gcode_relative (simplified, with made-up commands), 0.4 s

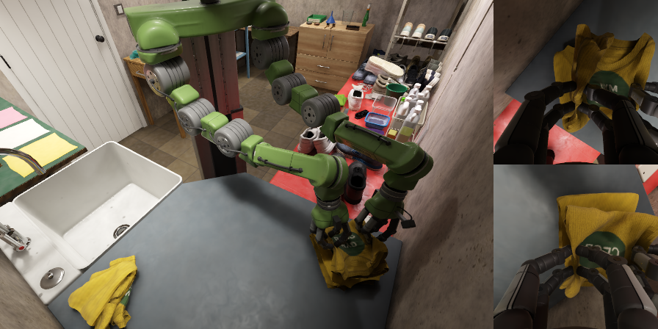R 694 57 971, 24 8 -97, 27 95 15, 0, tips 19 -9 144, 18 6 143, -18 7 143, -18 -9 144. L 736 164 973, 14 -24 -96, -33 -92 18, 1, tips 18 11 145, 18 -6 143, -18 -7 144, -18 9 144. Base. Camera 907 -294 1621, -66 29 -69, 45 89 -5

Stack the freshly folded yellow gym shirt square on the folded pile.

T1 G91 G1 X2.3 Y1.7 Z-7.0 A0.0 B0.1 C1.4 S0.0
T2 G91 G1 X0.1 Y1.5 Z-7.2 A-0.3 B0.4 C1.4 S0.0
